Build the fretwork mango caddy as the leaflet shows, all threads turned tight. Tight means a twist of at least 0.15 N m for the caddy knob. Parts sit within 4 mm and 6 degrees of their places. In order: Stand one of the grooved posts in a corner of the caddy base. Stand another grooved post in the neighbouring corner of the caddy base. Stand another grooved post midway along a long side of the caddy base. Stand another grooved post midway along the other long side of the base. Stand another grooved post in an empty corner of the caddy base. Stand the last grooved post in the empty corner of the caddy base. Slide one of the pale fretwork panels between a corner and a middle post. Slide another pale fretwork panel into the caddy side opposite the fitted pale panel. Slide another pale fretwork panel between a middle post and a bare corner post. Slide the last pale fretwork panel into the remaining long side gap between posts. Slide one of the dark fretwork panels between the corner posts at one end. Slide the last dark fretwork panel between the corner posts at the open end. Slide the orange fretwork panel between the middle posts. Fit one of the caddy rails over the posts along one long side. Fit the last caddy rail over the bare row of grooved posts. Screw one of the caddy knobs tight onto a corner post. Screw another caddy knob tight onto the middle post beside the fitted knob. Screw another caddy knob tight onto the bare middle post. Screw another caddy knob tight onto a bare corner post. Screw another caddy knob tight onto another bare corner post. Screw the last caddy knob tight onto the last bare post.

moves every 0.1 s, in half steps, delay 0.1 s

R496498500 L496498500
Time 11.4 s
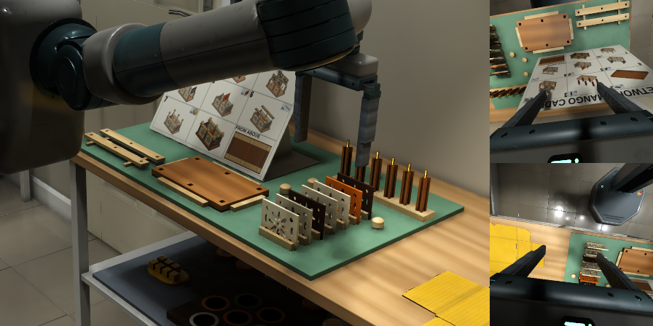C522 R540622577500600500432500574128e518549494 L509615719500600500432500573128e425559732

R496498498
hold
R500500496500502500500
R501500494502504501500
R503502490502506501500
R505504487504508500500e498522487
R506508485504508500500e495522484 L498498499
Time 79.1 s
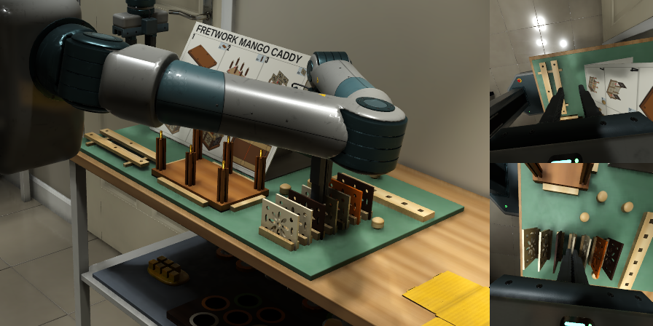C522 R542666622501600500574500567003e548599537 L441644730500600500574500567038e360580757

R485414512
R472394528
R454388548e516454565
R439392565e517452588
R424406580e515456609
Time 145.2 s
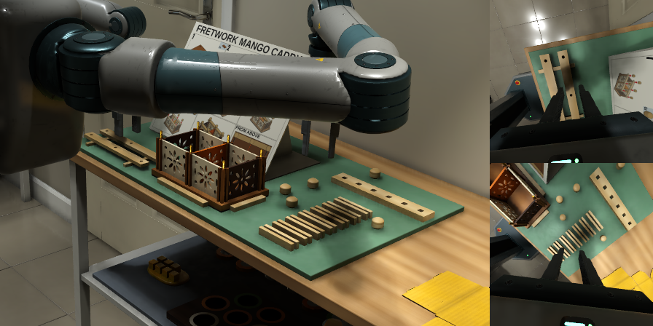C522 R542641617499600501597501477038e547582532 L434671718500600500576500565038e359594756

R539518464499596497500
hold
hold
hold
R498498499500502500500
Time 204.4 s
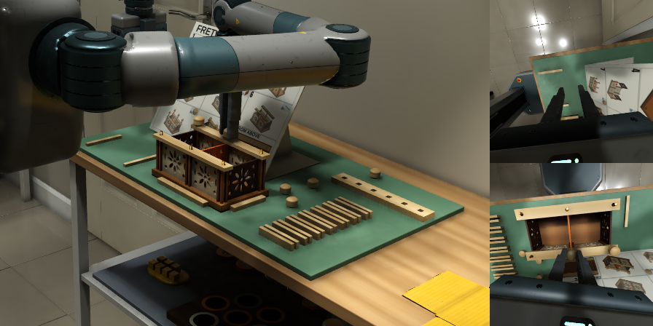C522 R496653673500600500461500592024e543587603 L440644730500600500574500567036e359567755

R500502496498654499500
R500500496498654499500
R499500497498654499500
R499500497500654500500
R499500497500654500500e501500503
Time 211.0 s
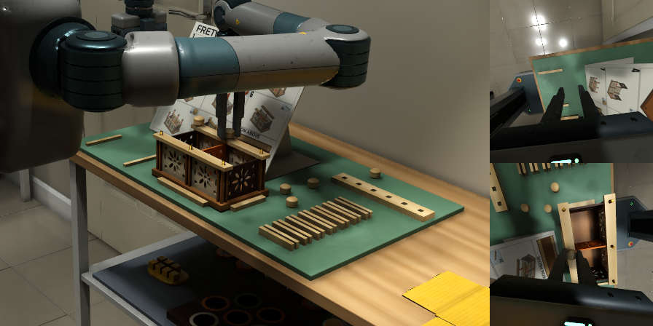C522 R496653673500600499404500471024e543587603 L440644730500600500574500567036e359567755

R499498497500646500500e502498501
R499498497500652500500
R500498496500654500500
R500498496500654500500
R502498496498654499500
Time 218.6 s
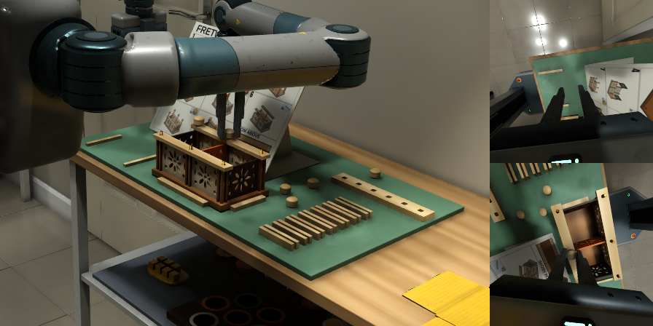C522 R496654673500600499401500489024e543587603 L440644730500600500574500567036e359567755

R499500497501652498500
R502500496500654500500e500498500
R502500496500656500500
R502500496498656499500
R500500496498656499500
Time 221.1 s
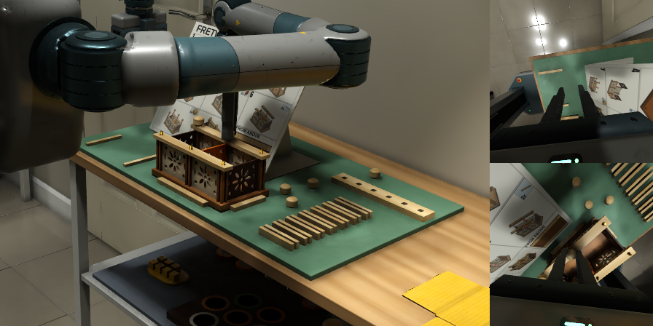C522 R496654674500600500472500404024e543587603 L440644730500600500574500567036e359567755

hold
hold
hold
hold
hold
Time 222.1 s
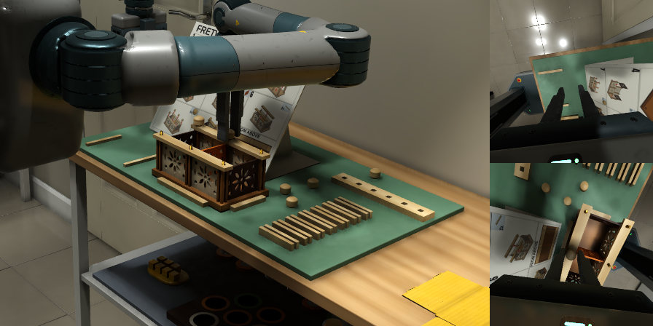C522 R496654673500600499439500421031e543586603 L440644730500600500574500567036e359566755

R499498497502460501500
R499498497502420501500
R499496497502388501500
R499496497500372500500
R501496498500368500500
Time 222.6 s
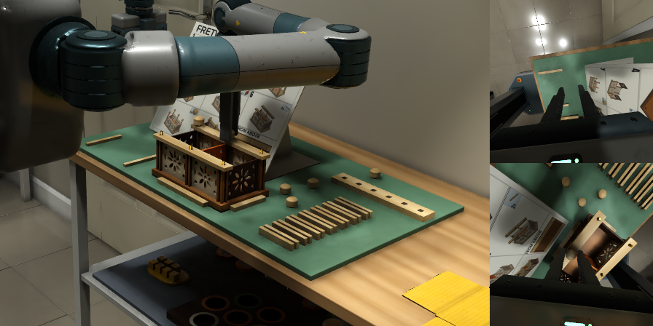C522 R496654673500600500475500403031e543587603 L440644730500600500574500567036e359566755

R499498497500366500500e501500503
R499498497500364500500
R499498497500364500500
R499498497502364501500
R501498498502364501500
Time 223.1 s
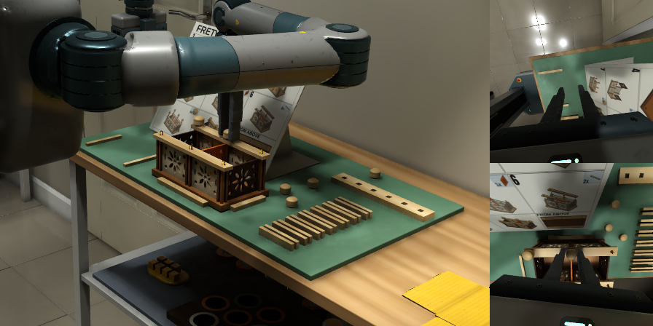C522 R496654673500600499561499421031e543587603 L440644730500600500574500567036e359567755

R501498498502364501500e502500501
R499496497500364500500
R499496497500364500500
R499498497500370500500
R499498497500404500500
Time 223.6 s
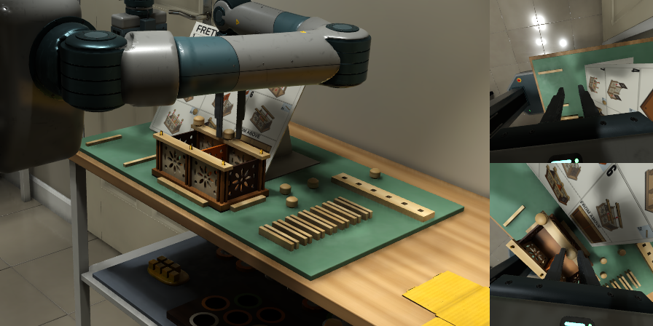C522 R496654673500600500600500501031e543586603 L440644730500600500574500567036e359567755

R499498497500444500500
R499498497
R499498497500492500469
hold
hold
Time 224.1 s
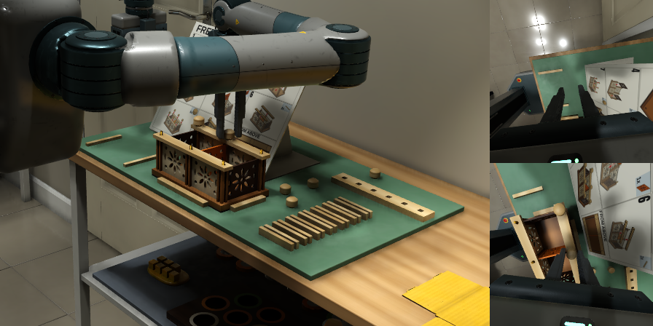C522 R496653673500600500594500533024e543587603 L440644730500600500574500567036e359567755

hold
R501498498500498500500
R501498498500484500500
R499500497500468500500
R499502497500470500500
R499506497500482500500
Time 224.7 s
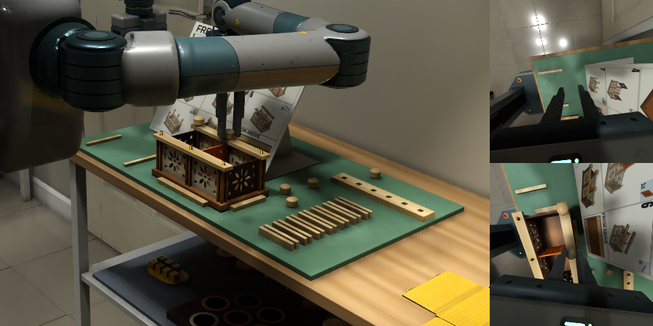C522 R496653673500600499591500542024e543587603 L440644730500600500574500567036e359567755

R499506497500506500500
R500506496500530500500
R500506496500564500500
R500506496500594500500e503500499
R500506496500614500500
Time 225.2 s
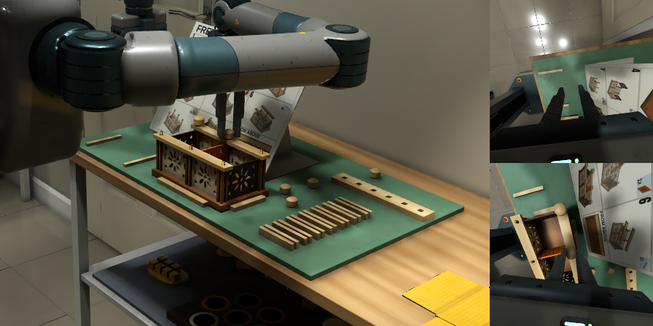C522 R496654673500600500596500529024e543587603 L440644730500600500574500567036e359567755

R499506497500622500500
R499506497500626500500
R501506498500628500500
R502506496500628500500
R502506496500628500500
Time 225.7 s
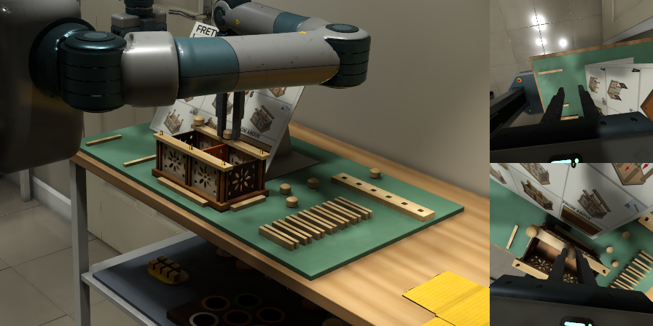C522 R496654673500600500587500450024e543587603 L440644730500600500574500567036e359567755

R500506496498634499500
R500504496498640499500e501500503
R500504496498646499500
R499502497498648499500
R499500497500650500500
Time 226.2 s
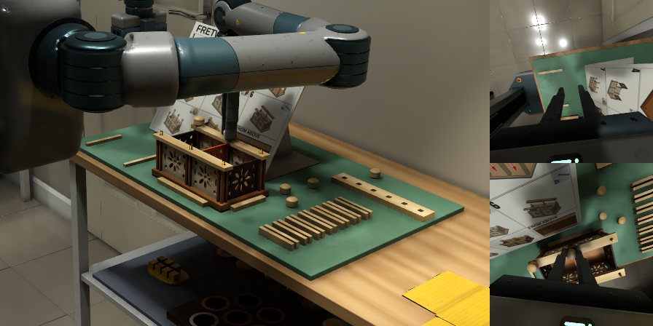C522 R496654673500600499505499400024e543587603 L440644730500600500574500567036e359567755

R499500497500642500500
R499498497500606500500
hold
hold
R499498497500510500500
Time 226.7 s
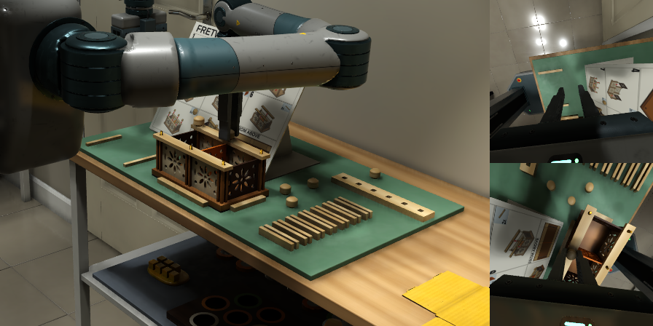C522 R496654673500600500443499418024e543587603 L440644730500600500574500567036e359567755

hold
hold
hold
R501498498500500500512
hold
hold
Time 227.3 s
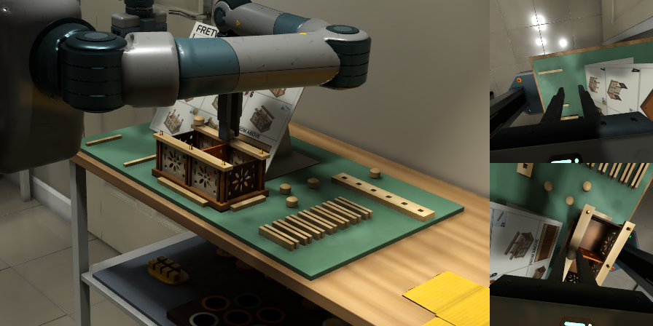C522 R496654673500600500442500418026e543587603 L440644730500600500574500567036e359567755

hold
R499494497
R499474497
R500452496500494500500
R500436496500464500500
R504434493500428500503e498458499
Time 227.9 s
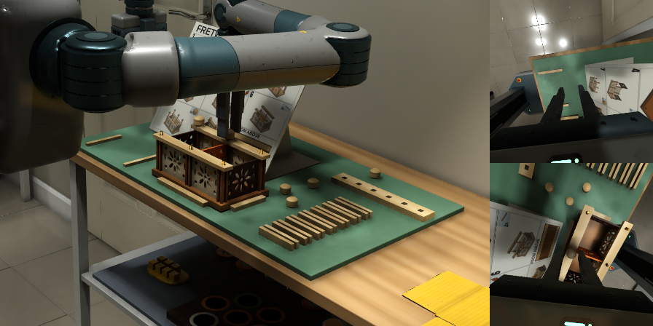C522 R496651674500600500443499418036e543585603 L440644730500600500574500567036e359567755

R509440491500396500500e502466492
R515450485500376500500
R522460480500366500500
R527470474502362501500
R535480469502360501500
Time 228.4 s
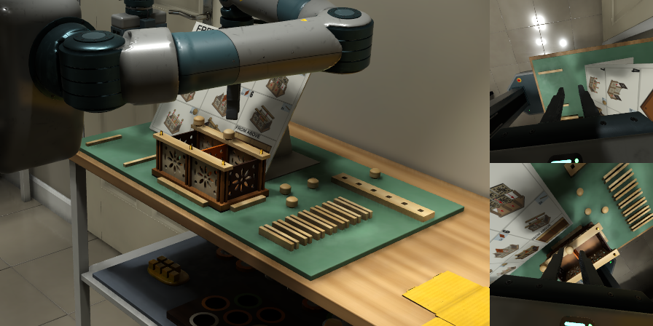C522 R498640672500600499503499400039e543579601 L440644730500600500574500567036e359567755

R542492463500360500503
R546502461500360500500
R548508460500360500500
R548516460500360500500
R549520463500360500500e516524448
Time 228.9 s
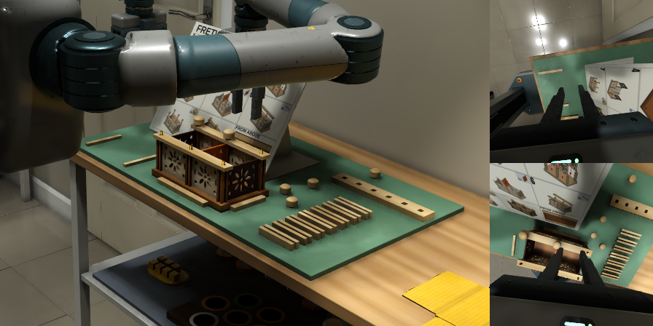C522 R506639666500600499583500444042e547582592 L440644730500600500574500567036e359567755

R549524463500360500500e514522448 Le504500500
R548526464500358500500e513522450
R546532463500358500500e510526451
R546532468500360500500e509526453
R545534470500360500500e507526456
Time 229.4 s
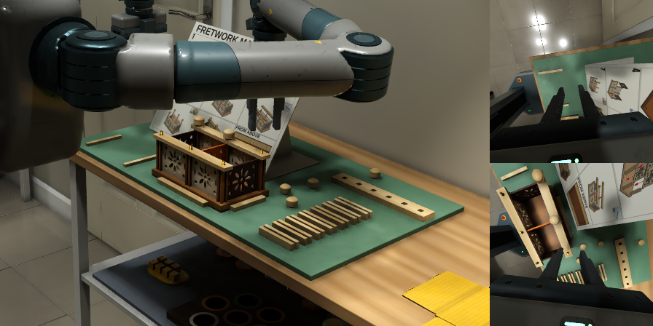C522 R516644659500600499594500535042e549586582 L440644730500600500574500567036e359566755

R546540472500364500500e506524458
R550552479500390500500
R551568489500422500500
R538586509500456500500
R523596526
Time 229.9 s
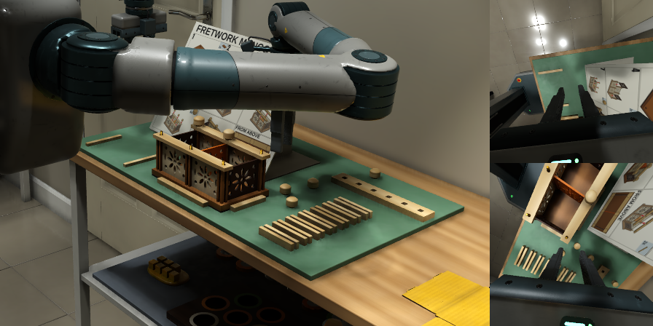C522 R525653654500600500538500592042e550591573 L440644729500600500574500567036e359567755

R509592530
R501576523
R498550512
hold
hold
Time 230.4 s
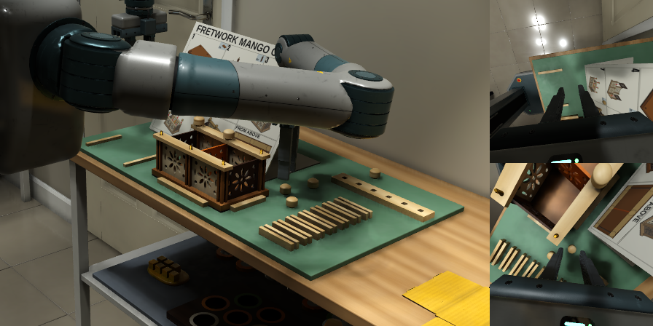C522 R528669658500600499530501595042e549600576 L440644730500600500574500567036e359567755

hold
hold
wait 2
R499518497
R499536497
R499548497
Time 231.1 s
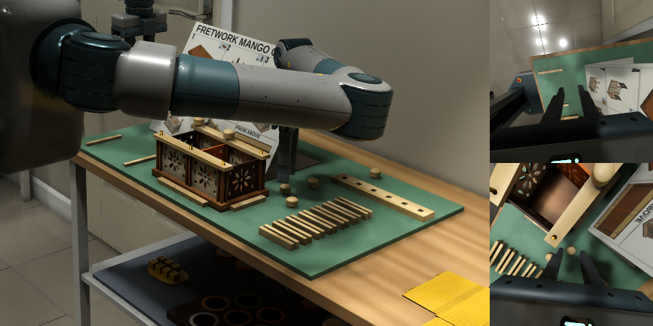C522 R528671659500600500530500595042e549601577 L440644730500600500574500567036e359567755

R499544497
R498530499502502501500
R498516499
hold
R499500497500500500460
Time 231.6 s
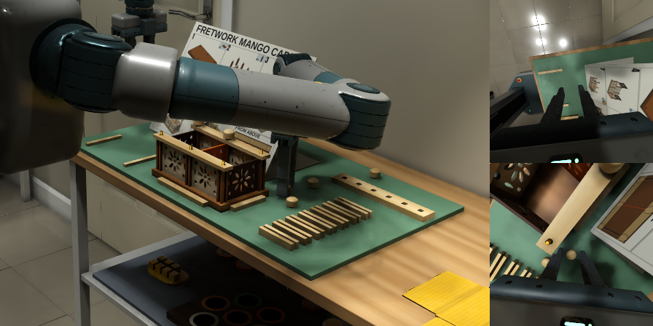C522 R528678659500600500530500595042e549605576 L440644730500600500574500567036e359567755

R499498497500500500460
R499498497500500500460
R499498497500500500490
R498498499500500500490
R498498499500500500490
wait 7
R498498499
hold
hold
R498474499
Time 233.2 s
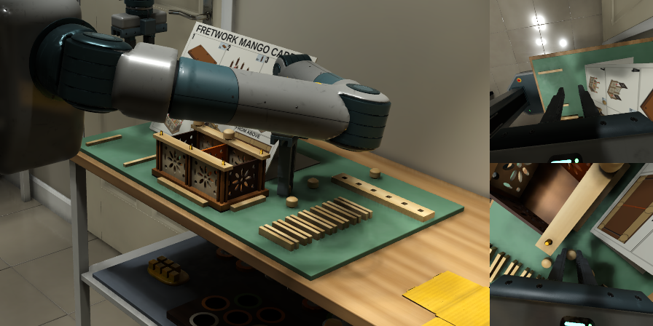C522 R528679659500600500531500595024e549606576 L440644730500600500574500567036e359567755

R499444497500496500500
R496408498500478500500
R492384498500454500500
R479372498500424500500
R463368497500400500500
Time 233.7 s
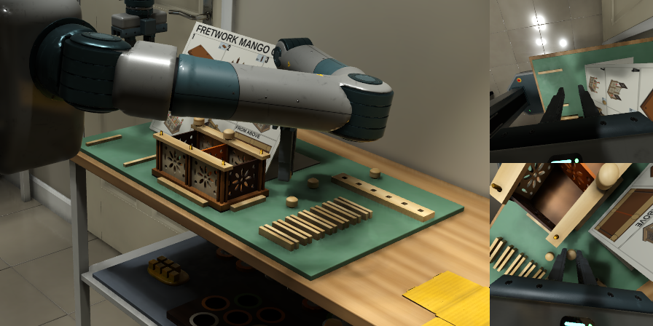C522 R527665659500600500517500599024e550597577 L440644730500600500574500567036e359567755

R440376493500384500500e500428525 Le506502501
R419386491500376500500
R399404490500374500500
R386422490498374499500
R374444490497374501500
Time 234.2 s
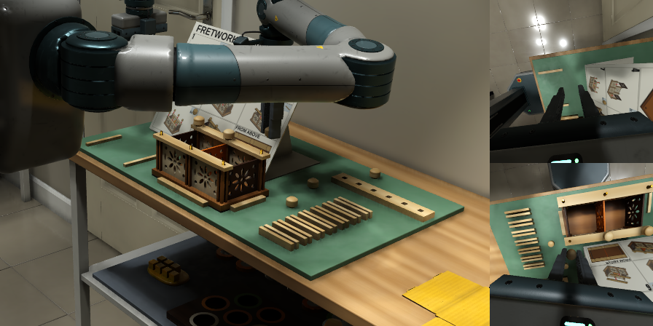C522 R514643658500600501442500582024e549585582 L440644730500600500574500567036e359567755

R368462489497374501500
R363486489499374502500e476494580
R366508488499374502500
R379536489499374502500
R397558489499374502500
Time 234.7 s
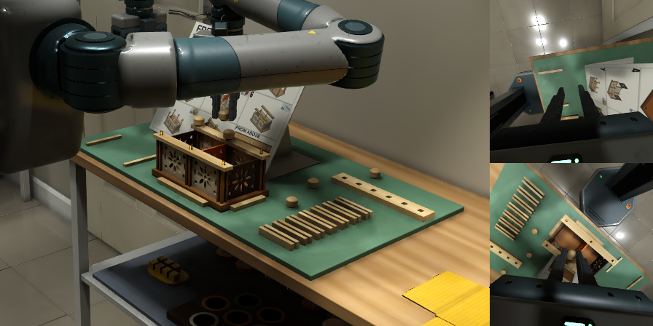C522 R491638657500600500402501518024e546583594 L440644730500600500574500567036e359567755

R428568491501374503500e480556546
R455564495501380503500
R480542496502412501500
R491524495502448501500
hold
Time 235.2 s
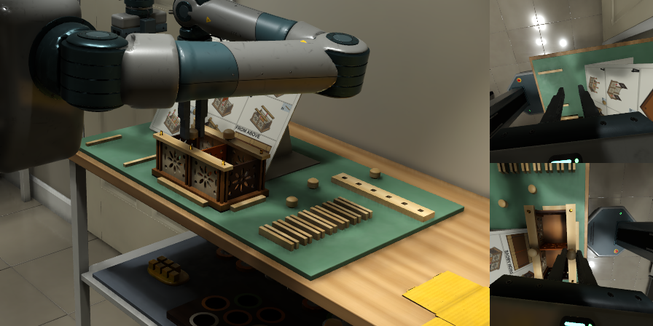C522 R477649656500600499421499438024e542593604 L440644730500600500574500567036e359567755

hold
hold
hold
R501504498
R501510498501500498500
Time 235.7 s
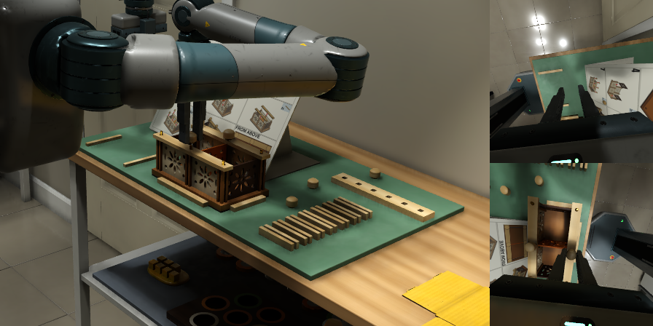C522 R476650656500600500425500434024e542593604 L440644730500600500574500567036e359567755

R501516498
R501518498501508498500
R499514497500546500500
R499508497500590500500
R499502497500626500500
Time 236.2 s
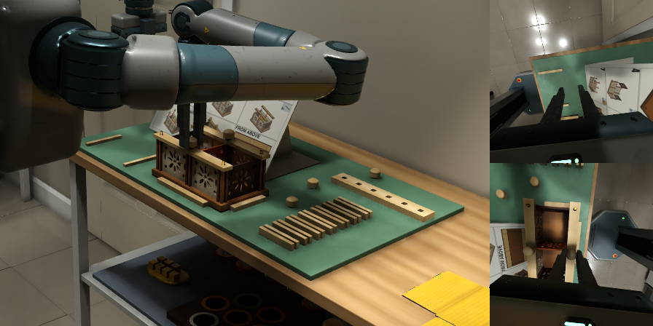C522 R477653656500600500418500443024e542595604 L440644730500600500574500567036e359567755

R499500497500644500500
R499500497500650500500
R499500497500652500500e501504498
R499500497500652500500
R501500498500652500500
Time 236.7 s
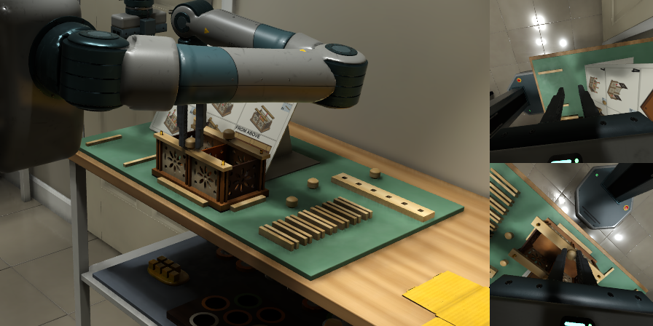C522 R476653656500600500410501544024e542596604 L440644730500600500574500567036e359567755

R501500498500654500500
R501500498500654500500
R499500497501654498500e500504500
R499500497501654498500
R499500497501654498500
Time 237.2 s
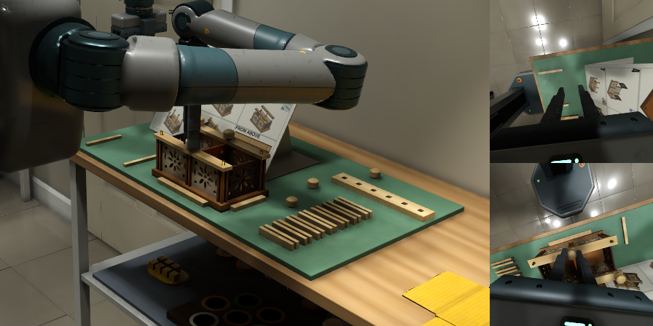C522 R476653656500600500492500600024e542597604 L440644730500600500574500567036e359567755

R499500497500654500500
R499500497500652500500e501504498
R499500497500652500500
R499500497500652500500
R499500497500654500500
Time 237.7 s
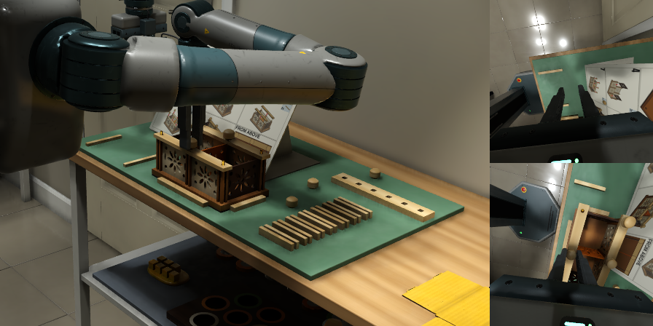C522 R476653656500600500575500566024e542597604 L440644730500600500574500567036e359567755

R499500497500654500500
R499500497500654500500
R499500497500654500500e502504496
R499500497500654500500
R499500497500654500500
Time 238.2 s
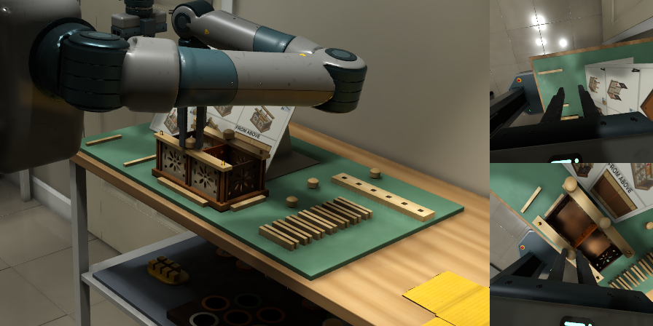C522 R477653656500600500595500469024e542598604 L440644730500600500574500567036e359567755

R499500497500652500500
R499500497500652500500
R499500497500652500500
R499500497500654500500e501500498
R499500497500646500500
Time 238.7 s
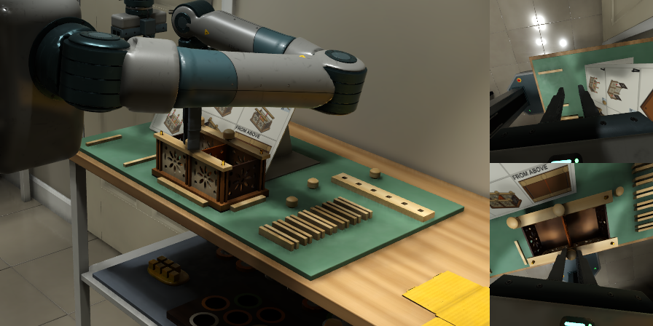C522 R477653656500600500523500403024e542599604 L440644730500600500574500567036e359567755

R499500497500608500500
R499498497500564500500
hold
hold
hold
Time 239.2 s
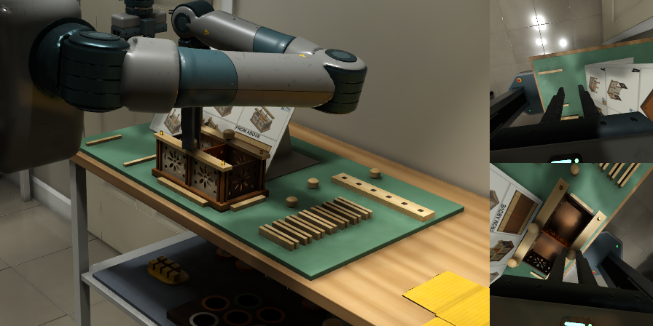C522 R477653656500600500465500406024e542599604 L440644730500600500574500567036e359567755

hold
R499498497500500500510
R499498497500500500507
R499500497500492500500
R499500497500454500500
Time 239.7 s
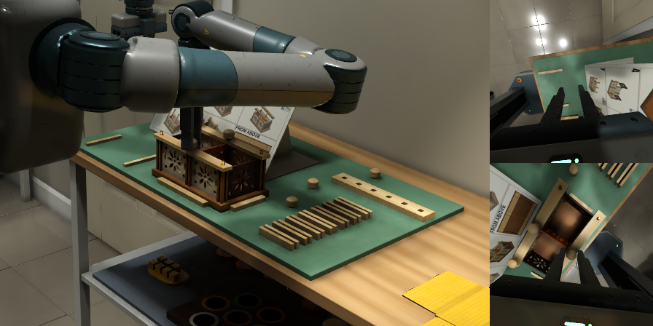C522 R476653656500600500465500406031e542599604 L440644730500600500574500567036e359567755

R499500497500408500500
R499498497500372500500
R501498498500354500500
R501498498500348500500
R501498498500346500500
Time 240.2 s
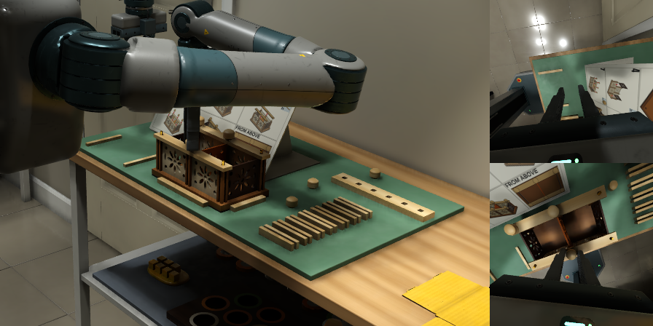C522 R477653656500600500531499405031e542599604 L440644730500600500574500567036e359567755

R499498497502346501500
R499498497502346501500e503492495
R499498497500344500500
R499498497500344500500
R499498497500344500500
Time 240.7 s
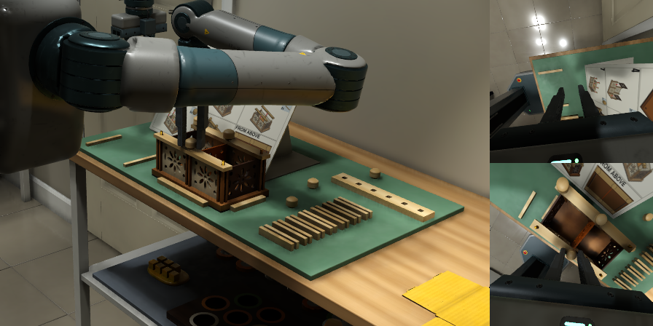C522 R477653656500600500599500490031e542597604 L440644730500600500574500567036e359567755

R499498497500346500500
R499498497500346500500
R499498497500346500500
R499500497500344500500
R501500498500344500500e501492498
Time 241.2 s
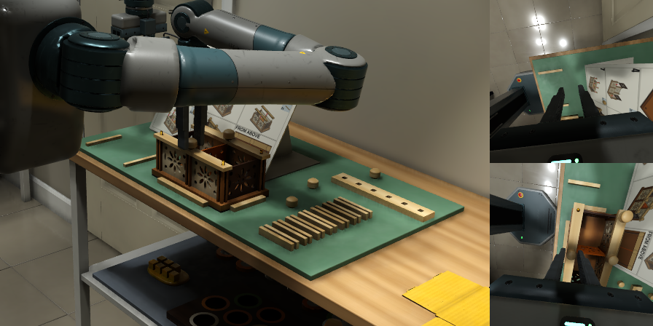C522 R476653656500600500567500574031e542597604 L440644730500600500574500567036e359567755

R501500498500344500500
R501498498500346500500
R499496497500346500500
R499498497500346500500
R499498497500344500500
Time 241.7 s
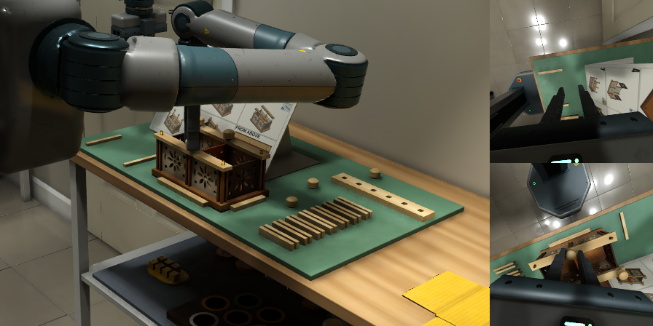C522 R477653656500600500469500595031e542596604 L440644730500600500574500567036e359567755

R499498497500344500500
R499498497500344500500
R499498497500344500500
R499498497500346500500e500492500
R499498497500346500500
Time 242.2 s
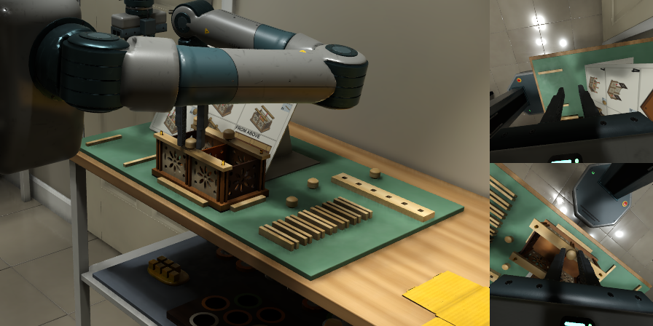C522 R476653656500600500401500510031e542596604 L440644730500600500574500567036e359567755

R501498498500346500500
R502498496500352500500
R502498496500390500500
hold
R499500497
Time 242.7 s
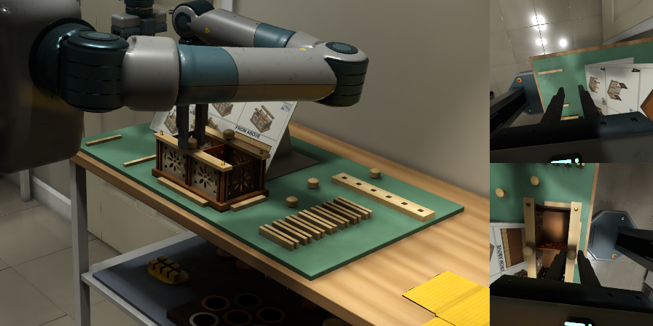C522 R477653656500600500425500434031e542595604 L440644730500600500574500567036e359567755

R499500497501490498469
hold
hold
hold
R499498497500508500500
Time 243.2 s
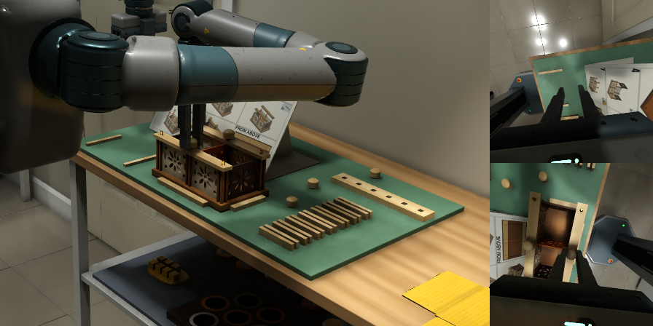C522 R477653656501600500430500428024e542595604 L440644730500600500574500567036e359567755

R499498497500548500500
R499498497500592500500
R499500497500628500500
R499500497500646500500
R499500497500652500500e501500498
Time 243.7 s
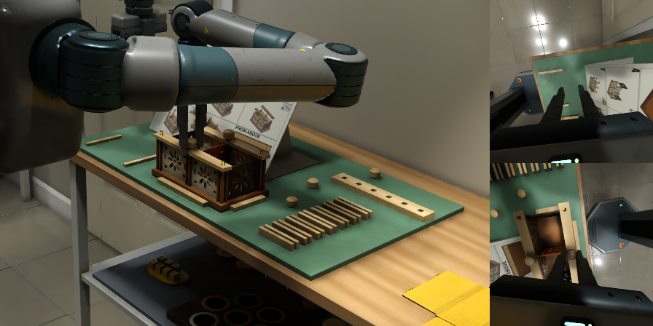C522 R477653656501600500405500468024e542596604 L440644730500600500574500567036e359567755

R499500497500654500500
R499500497502654501500
R499500497502654501500
R499500497502656501500
R501500498500656500500
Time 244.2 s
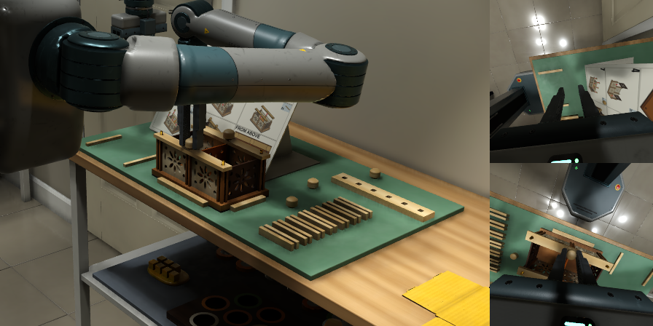C522 R477653656500600500431500573024e542596604 L440644730500600500574500567036e359567755

R501500498500656500500
R501500498500654500500e501502498
R499500497500654500500
R499500497501656498500
R499500497501656498500
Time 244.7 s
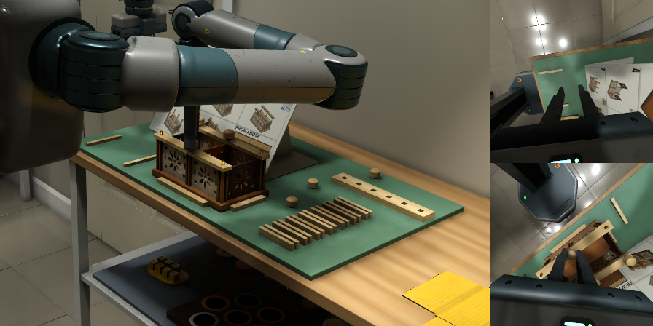C522 R477653656500600500518500598024e542597604 L440644730500600500574500567036e359567755

R499500497500656500500
R501500498500654500500
R501500498500654500500
R499500497500656500500
R499500497501656498500e500502500
